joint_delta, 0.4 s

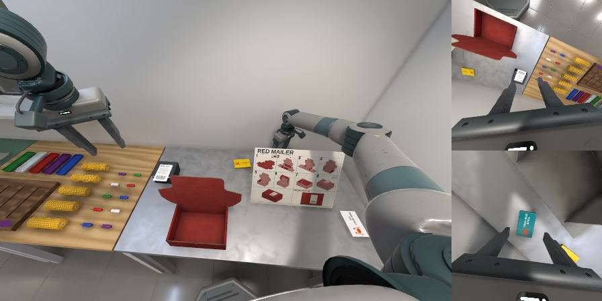R joints 72 46 -91 55 88 -70 -11, 706 -505 97, 3 2 -100, -34 94 0, 93. L joints 114 47 -91 124 -82 94 -92, 529 218 482, 26 4 -97, -18 98 -1, 60. Torso joints 909. Base. Camera 136 -22 778, 69 -18 -70, -26 -97 0

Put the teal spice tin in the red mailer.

R445458493412516564462500 L499500499501499499500500 T501 B500500500
